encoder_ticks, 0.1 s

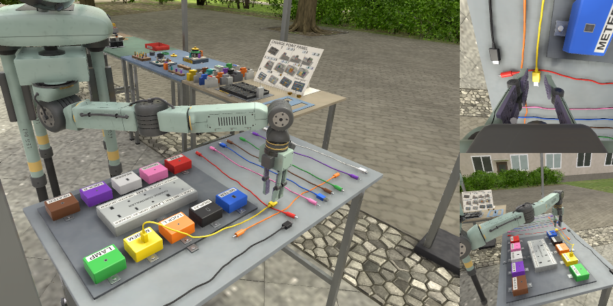R joints -40 97 -90 24 -86 96 -51, 662 565 61, 0 1 -100, -91 -42 0, 30. Torso joints 618. Base. Camera 1397 118 628, -82 34 -46, 37 93 3
1591,3157,1020,2320,1065,3145,1469,30,618,0,0,2048

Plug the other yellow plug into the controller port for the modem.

1610,3140,1018,2357,1063,3127,1493,30,618,0,0,2048
